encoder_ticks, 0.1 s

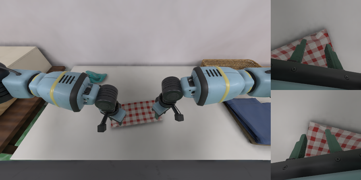R joints 119 35 -110 117 82 -73 47, 422 -135 70, 1 -1 -100, -58 81 -1, 45. L joints 117 30 -110 120 79 -73 64, 390 100 62, 1 1 -100, 46 89 1, 45. Torso joints 404. Base. Head 0 50. Camera 192 0 544, 64 0 -77, 0 -100 0
3398,2444,799,3376,2981,1218,2585,45,3379,2385,799,3412,2950,1214,2780,45,404,0,0,2048,2047,2616

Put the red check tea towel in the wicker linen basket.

3405,2435,794,3378,2988,1222,2485,45,3388,2378,795,3410,2961,1213,2682,45,403,0,0,2048,2047,2617
